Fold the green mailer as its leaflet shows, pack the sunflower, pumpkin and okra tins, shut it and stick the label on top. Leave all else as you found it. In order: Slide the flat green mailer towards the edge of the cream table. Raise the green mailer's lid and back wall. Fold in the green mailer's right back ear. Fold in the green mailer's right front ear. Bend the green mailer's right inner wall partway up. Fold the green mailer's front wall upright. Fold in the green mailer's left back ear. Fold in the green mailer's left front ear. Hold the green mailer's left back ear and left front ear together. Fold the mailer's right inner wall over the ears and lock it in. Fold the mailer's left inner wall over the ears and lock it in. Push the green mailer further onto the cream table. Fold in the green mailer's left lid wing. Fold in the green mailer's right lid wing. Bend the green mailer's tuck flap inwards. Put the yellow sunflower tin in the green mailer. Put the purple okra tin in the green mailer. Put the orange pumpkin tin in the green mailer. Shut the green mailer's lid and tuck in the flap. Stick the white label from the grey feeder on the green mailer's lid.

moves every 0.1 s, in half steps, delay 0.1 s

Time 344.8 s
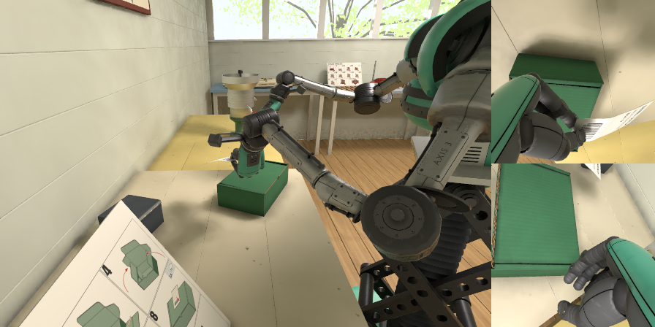C523 R523581495513599507417514447021t515529624i521565626m504564625r488565622l472567609e616550516 L495578436465525590484403520000t515461624i517451625m506455563r490457556l478458551e557563335

L592500571496504495500e565554594
L592500571496504495500e566542590
L585498567499504494500e562530582
L553498543e540516551
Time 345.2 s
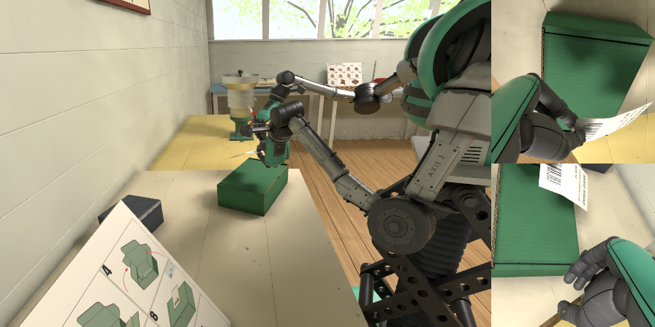C523 R523581495513599507417514447021t515529624i521565626m504564625r488565622l472567609e616550515 L514578451469528591480405523000t515461624i517451625m506455563r490457556l478458551e571576355

L521500515t502492497
L502500501498500499500
hold
hold
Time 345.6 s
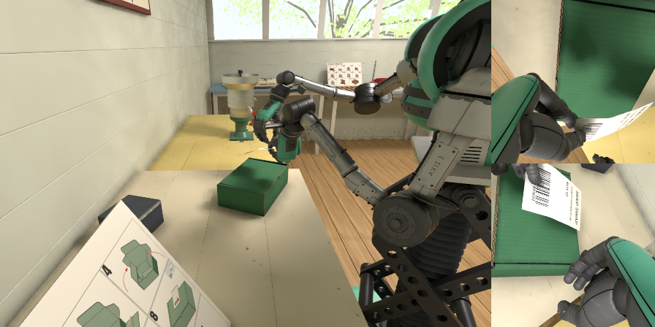C523 R523581495512599507417514447021t515529624i521565626m504564625r488565622l472567609e616550515 L521577456470529591479405523000t515462624i517451625m506455563r490457556l478458551e576578361

hold
hold
R482500470 L500516500498500496500
R463502441 L500534500495500489500
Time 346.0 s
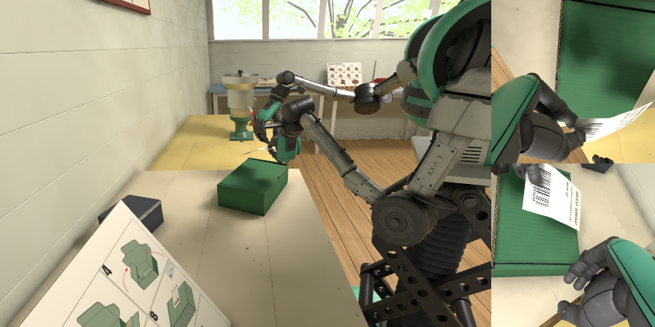C523 R523581495512599507417514447021t515529624i521565626m504564625r488565622l472567609e616550515 L521578457470529591479405524000t515462624i517451625m506455563r490457556l478458551e575578361

R454504427 L500542500493502485500
R454504427 L498542499493502485500
R454502427 L500540500493500485500
R457502430 L500536500493500485500
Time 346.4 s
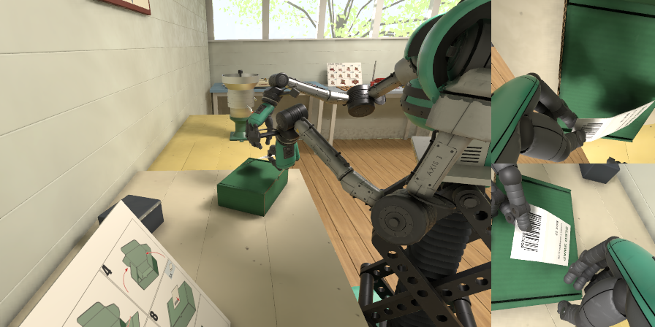C523 R515582482513599507417515447021t515529624i521565626m504565625r488565622l472567609e606551509 L521586457474536590470409528000t515462624i517451625m506455563r490457556l478458551e576578362

R463512439 L500522500
R471522452 Lt503491497i501505498
R484540474
R497552490 L503500500
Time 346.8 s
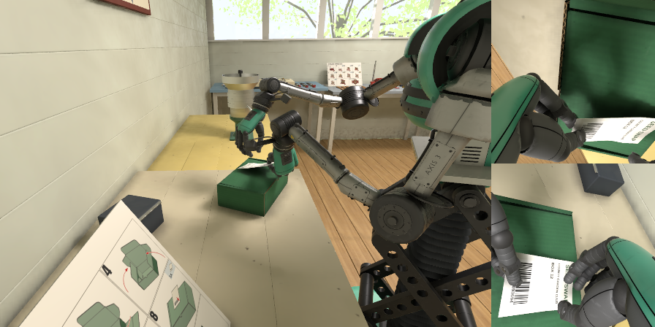C523 R506585469513599507417515447021t515529624i521565626m504565625r488565622l472567609e598551501 L521591457476540589465411530000t515462624i517451625m506455563r490457556l478458551e575578364

R503554500
R502544501
R500536500
R500530500
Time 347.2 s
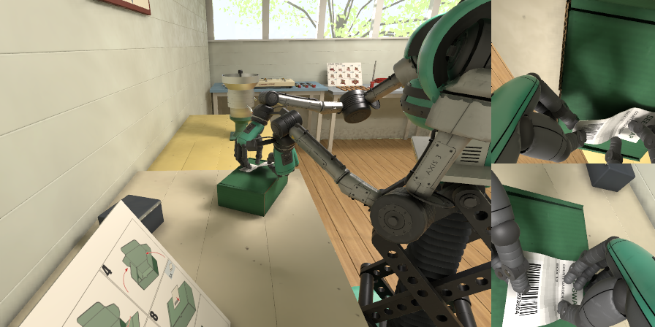C523 R506595468513599507417514447021t515529624i521564625m504565625r488565622l472567609e599554499 L521591457476540589465411530000t516462624i518452625m506455563r490457556l478458551e576578364

R503528502
R506526505i500506502m499504502
Ri500507502
Ri500508503m499506503
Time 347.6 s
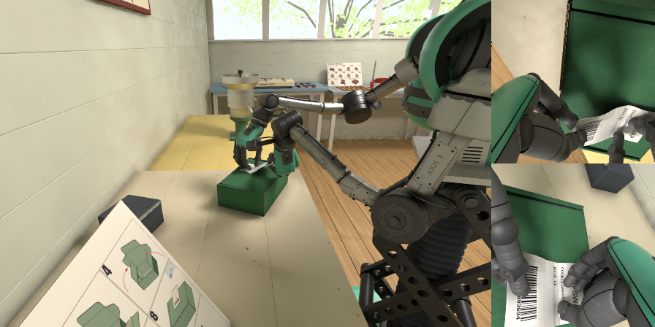C523 R505596467511599506416512447017t514529624i521560624m504561623r488565622l472567609e599555498 L521591456476540589465411530000t516462624i518452625m506455563r490457556l478458551e576578364

Rt501500500i501509503 L497500500
Ri501510503m500507503
Ri501511503m500508503 Lt501495499i500502500
Rt501500501i501512504m500508504 Lt501500500i500499500
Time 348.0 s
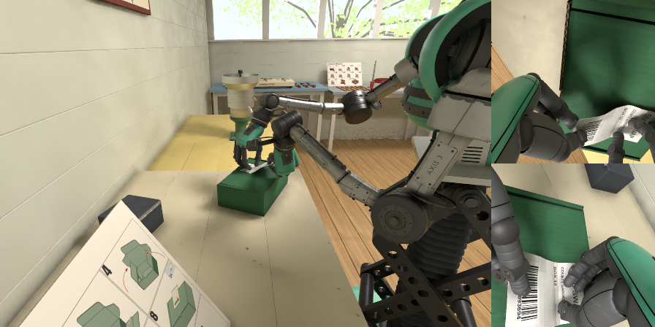C523 R505595467510599506416512446017t514529624i521560624m504562624r488565622l472567609e599555498 L521591456476540589465411530000t516462624i518452625m506455563r490457556l478458551e576578364

Ri501513503m500509504 Lt500501500i500499500
Ri501514503 Lt500503500i500499500
R505528504i501514503m500509504 Lt500503500
Rt500500499i501515503 Lt500504500i500498501
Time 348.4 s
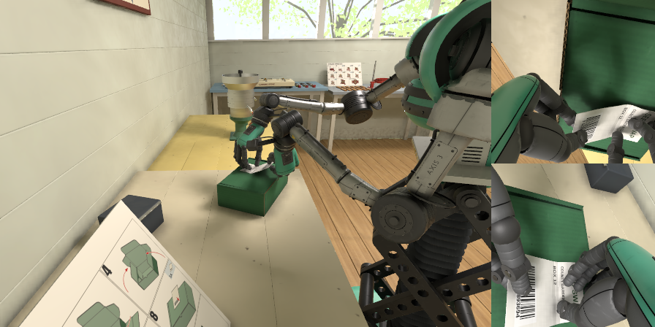C523 R505595467510599506416512447018t515529625i521561624m504563624r488565622l472567609e600555499 L521591457476540589465411530000t517463624i518449625m506455563r490457556l478458551e576578364

Rm499510504 Lt499508500i498489501m500501504r500502503l500501503
Ri501516503 Lt499512500i497481499m500502507r500503504
Ri501517503 Lt499508500i497481498m500502508r500502507l501502506
Ri501518503m499511504 Lt499503500i497483495m500500506l500501503
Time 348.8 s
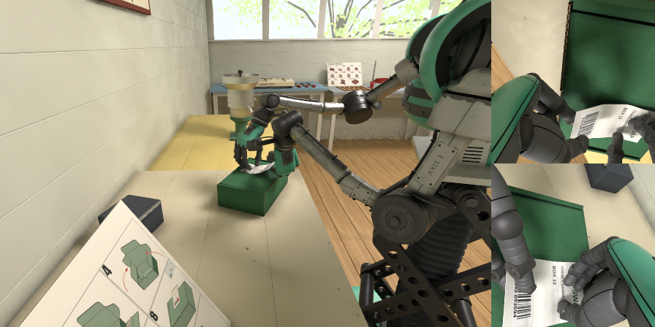C523 R505595467510599506416512447018t515529624i521561624m504563624r488565622l472567609e600555499 L521591456476540589465411530008t516471624i516440627m506456567r490459559l478459553e576578363

Lt500498500m500500502r500500504l500500503
Ri501519503m499512504 Lt500497500m500500502r500500502l500500502
Ri501519503m499512505 Li498498499m500500502r500500502
Ri501519503 Li499501501r500500502
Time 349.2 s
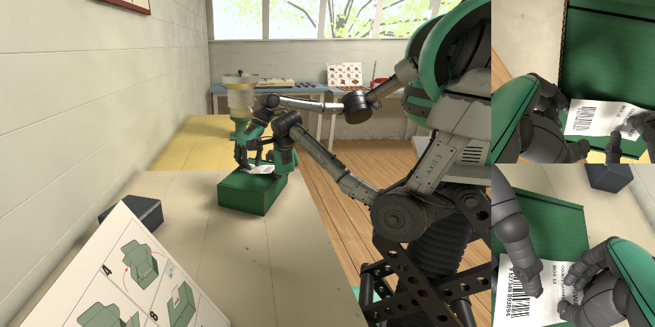C523 R505595468510599506416512446019t515529624i521562625m504564624r488565622l472567609e600555499 L521591457476539589465411530017t515473624i514426623m506457573r490460564l478460557e576578364

Ri501519503 Li499503502l501500501
Li500505502
Ri501520503m500511505 Li501507501
Li501507501l500501501
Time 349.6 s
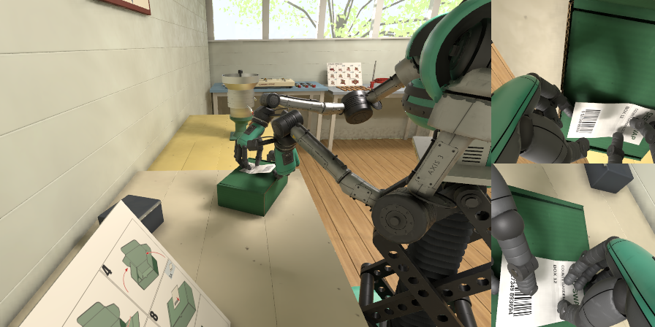C523 R506595468510599506416512446020t515529624i521563625m504565625r488565622l472567609e600555499 L522591456476540589465411530015t515472624i514427625m506457574r490460566l479460559e576578363

hold
hold
hold
hold
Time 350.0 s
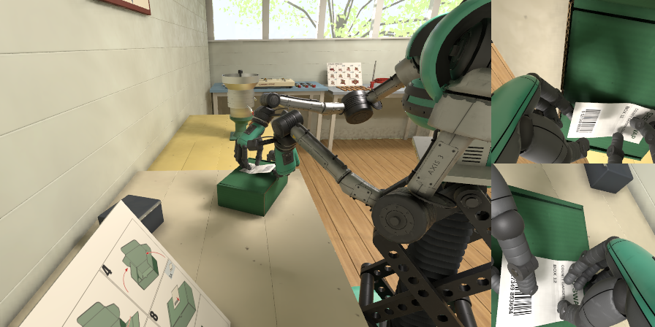C523 R506595468510599506416512446021t515529624i521564625m504565625r488565622l472567609e600555499 L522591456476540589465411530012t515472624i515433626m506457574r490460566l479461560e576578364

Ri501520502
hold
L497502493
L504500478
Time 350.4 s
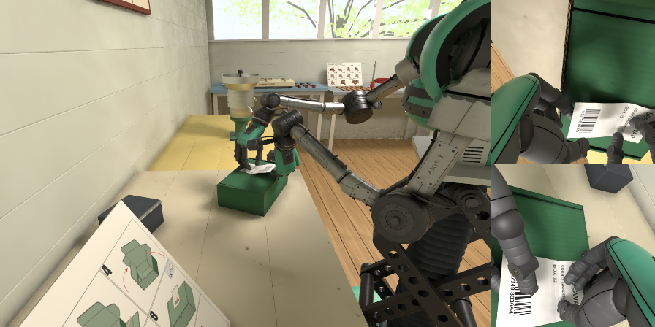C523 R506595468510599506416512446021t515529624i521564625m504565625r488565622l472567609e600555499 L522591456476540589465411530012t515472624i515434626m506457574r490460566l479461560e576578364

L507498466
L507498463
L505492459e510500463
Ri501520502 L501480447
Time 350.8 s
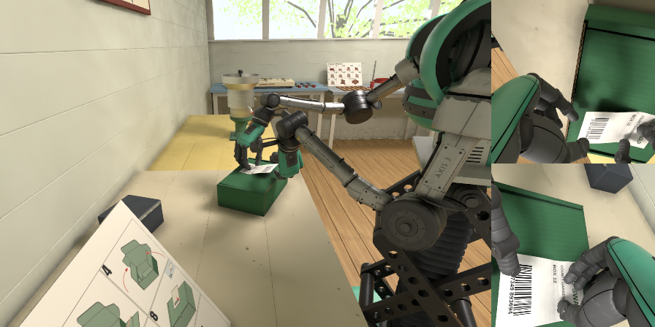C523 R506595468510599506416512446021t515529624i521565625m504565625r488565622l472567609e600555499 L524590450476540589465411530012t515472624i515434626m506457574r490460566l479461560e578578359

L496468433e515500466
L492460425e524502480
L490454421e518500481
Ri501519502 L490452419
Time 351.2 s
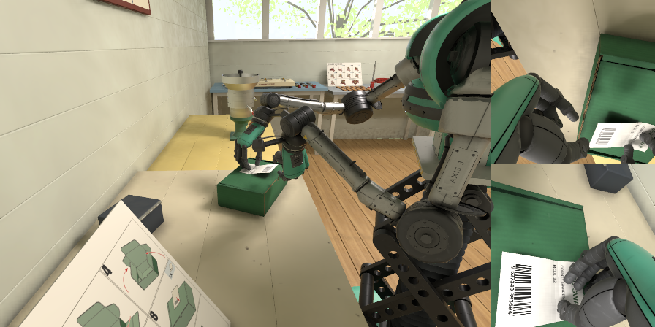C523 R506595468510599506416512447021t515529624i521565625m504565625r488565622l472567609e600555499 L525584437476540589465411530012t515472624i515434626m506457574r490460566l479461560e582578352

Rm499510504 L491464437
L492482470
hold
L493502503
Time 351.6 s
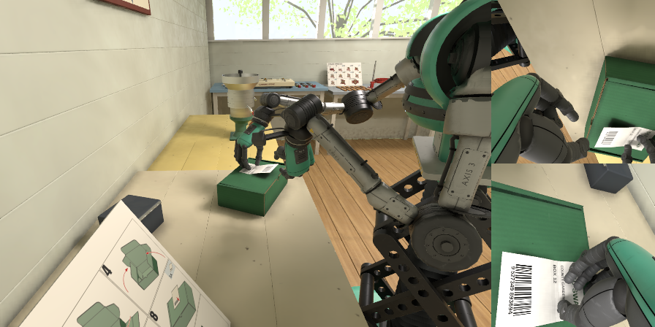C523 R506595468510599506416512447021t515529624i521565625m504565625r488565622l472567609e600555499 L524576424476540589465411530012t515472624i515434626m506457574r490460566l479461560e583578347

hold
hold
Ri502518503
L492504501
L489506502
